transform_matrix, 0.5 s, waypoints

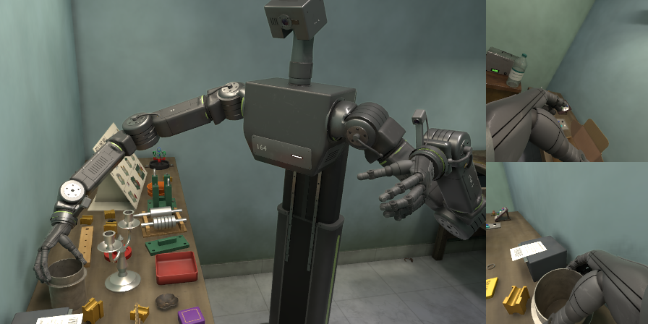R 627 -287 97, 2 62 -79, 100 -3 0, 78, tips 14 -10 103, 18 80 105, 3 82 105, -11 84 102, -23 75 92. L 420 360 443, 63 -71 -31, -75 -67 1, 81, tips 13 10 103, 18 -89 104, 3 -90 105, -11 -90 102, -24 -88 86. Base. Camera 1037 546 689, -76 -56 -33, -61 79 5
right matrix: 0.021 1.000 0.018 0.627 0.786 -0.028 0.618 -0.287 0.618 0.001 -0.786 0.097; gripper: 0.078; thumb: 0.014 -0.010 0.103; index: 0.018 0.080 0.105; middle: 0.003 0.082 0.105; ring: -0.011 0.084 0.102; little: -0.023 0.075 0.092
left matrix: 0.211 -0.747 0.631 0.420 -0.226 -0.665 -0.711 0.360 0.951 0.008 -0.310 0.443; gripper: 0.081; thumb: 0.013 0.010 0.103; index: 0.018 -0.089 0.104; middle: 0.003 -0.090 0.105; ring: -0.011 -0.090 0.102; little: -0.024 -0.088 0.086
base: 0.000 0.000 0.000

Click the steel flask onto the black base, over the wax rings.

right matrix: 0.016 1.000 0.012 0.626 0.786 -0.020 0.618 -0.288 0.618 -0.001 -0.786 0.136; gripper: 0.064; thumb: 0.012 0.018 0.107; index: 0.017 0.062 0.105; middle: 0.003 0.071 0.105; ring: -0.010 0.079 0.103
left matrix: 0.211 -0.747 0.631 0.421 -0.227 -0.665 -0.711 0.360 0.951 0.007 -0.309 0.443
